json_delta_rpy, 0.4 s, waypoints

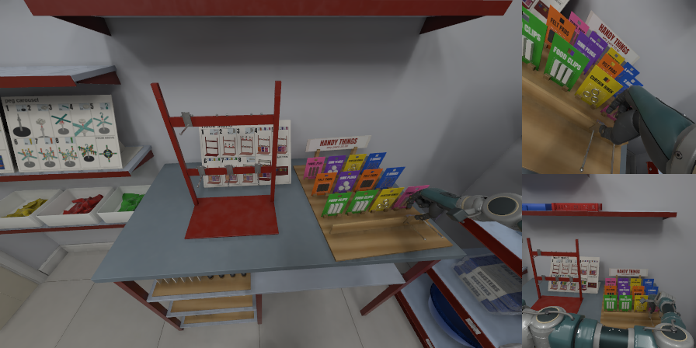R 439 -602 95, 22 -1 -98, 98 -3 22, 15, tips 15 26 124, 15 68 125, 6 44 74, -10 40 66, -21 39 59. Base. Camera 136 -20 572, 77 -12 -62, -16 -99 0

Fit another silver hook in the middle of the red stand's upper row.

{"arm": {"position": {"x": 1.2, "y": -0.6, "z": -32.7}, "rotation": {"roll": 0.0, "pitch": -0.5, "yaw": 0.0}, "thumb": {"thumb_x": 0.2, "thumb_y": -0.2, "thumb_z": 0.0}, "index": {"index_x": -0.2, "index_y": -0.6, "index_z": -0.1}, "middle": {"middle_x": -0.1, "middle_y": 0.2, "middle_z": 0.1}, "ring": {"ring_x": 0.0, "ring_y": 0.1, "ring_z": 0.2}, "little": {"little_x": 0.3, "little_y": 0.0, "little_z": 0.0}}, "base": {"forward": 0.1, "left": 0.0, "turn_left": 0.0}}
